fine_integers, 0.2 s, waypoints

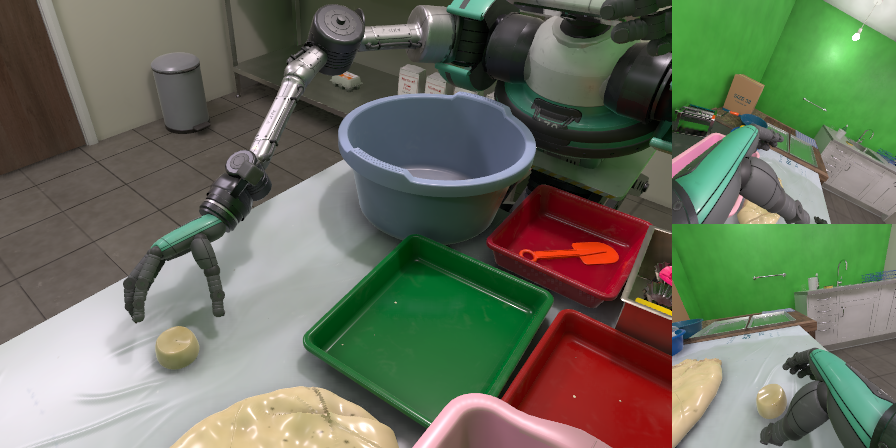R 855 -171 801, 49 57 -66, 85 -48 23, 87, tips 15 -4 124, 21 97 126, 4 99 125, -12 99 122, -28 99 105. L 622 166 1217, 54 -76 -36, -84 -51 -17, 96, tips 15 12 123, 21 -106 124, 4 -106 125, -13 -107 122, -28 -104 102. Camera 1040 305 1304, -57 -55 -61, -69 72 -1
85524,-17118,80083,-22379,-14689,-11644,8734,1516,-449,12435,2099,9721,12556,401,9851,12530,-1247,9895,12169,-2811,9887,10506,62227,16636,121711,19304,-12356,14496,9600,1505,1198,12309,2111,-10566,12424,395,-10620,12530,-1256,-10689,12155,-2812,-10440,10221

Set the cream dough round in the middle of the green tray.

87393,-15347,78279,-22439,-14646,-11657,6813,1516,720,12427,2100,8604,12550,401,8672,12530,-1247,8719,12168,-2758,9355,10770,62316,16680,121639,19299,-12352,14489,9600,1503,1195,12310,2112,-10562,12425,395,-10616,12531,-1257,-10692,12153,-2813,-10438,10222
